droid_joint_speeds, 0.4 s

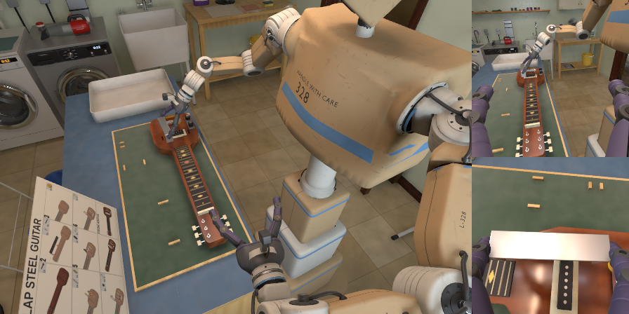R joints -12 43 22 92 -48 -28 141, 406 -536 142, 66 -2 -75, -3 -100 0, 124, tips 0 -71 146, 0 69 147. L joints 60 39 -59 70 -73 59 107, 381 127 372, -25 -97 -7, -97 25 0, 126, tips 0 75 146, 0 -74 147. Torso joints 712. Base. Camera 557 424 888, -32 -62 -71, -89 46 -1

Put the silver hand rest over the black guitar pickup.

[-0.10, -0.36, -0.03, 0.37, 0.56, -0.67, 0.11, 0.13, 0.000, 0.000, 0.000, 0.000, 0.000, 0.000, 0.00, 0.00, 0.00, 0.00, 0.00, 0.00, 0.00, 0.00, 0.000, 0.000, 0.000, 0.000, 0.000, 0.000, 0.000, 0.000, 0.000, 0.000]
